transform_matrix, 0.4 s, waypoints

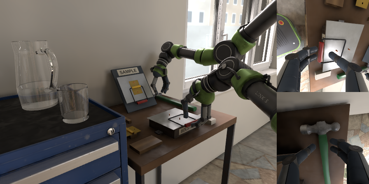R 668 -368 52, 0 0 -100, -36 -93 0, 36, tips 0 -27 145, 12 26 147, -12 26 146. L 394 -50 64, 31 -12 -94, 87 -35 34, 29, tips 0 24 145, 12 -22 146, -12 -22 147. Base. Camera 206 616 360, 50 -82 -28, -85 -52 -2
right matrix: 0.932 -0.362 -0.003 0.668 -0.362 -0.932 -0.002 -0.368 -0.002 0.003 -1.000 0.052; gripper: 0.036; thumb: 0.000 -0.027 0.145; index: 0.012 0.026 0.147; middle: -0.012 0.026 0.146
left matrix: 0.372 0.874 0.313 0.394 0.928 -0.351 -0.124 -0.050 0.001 0.337 -0.942 0.064; gripper: 0.029; thumb: 0.000 0.024 0.145; index: 0.012 -0.022 0.146; middle: -0.012 -0.022 0.147
base: 0.000 0.000 0.000

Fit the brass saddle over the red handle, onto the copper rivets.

right matrix: 0.932 -0.362 -0.002 0.668 -0.362 -0.932 -0.002 -0.368 -0.002 0.003 -1.000 0.052; gripper: 0.037; middle: -0.012 0.027 0.147
left matrix: 0.124 0.951 0.282 0.432 0.992 -0.109 -0.070 -0.029 -0.036 0.289 -0.957 0.090; gripper: 0.083; thumb: 0.000 0.051 0.145; index: 0.012 -0.050 0.147; middle: -0.012 -0.050 0.146
